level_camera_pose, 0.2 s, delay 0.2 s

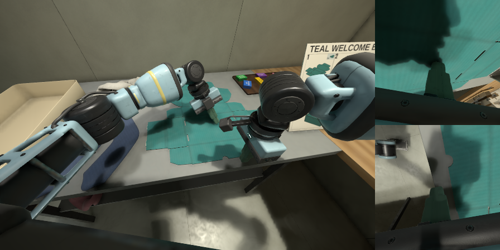R 170 340 178, 0 100 -5, -16 5 99, 0. L 117 368 361, 51 82 -27, 85 -43 31, 0. Base. Head 7 48. Camera 1186, 0 74 67, 100 0 0
R543585295500600495484505599000 L529592340551582473585457531000 B500500500 E500500

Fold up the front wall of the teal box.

R542588295500600495484505599000 L529595340550582474585458531000
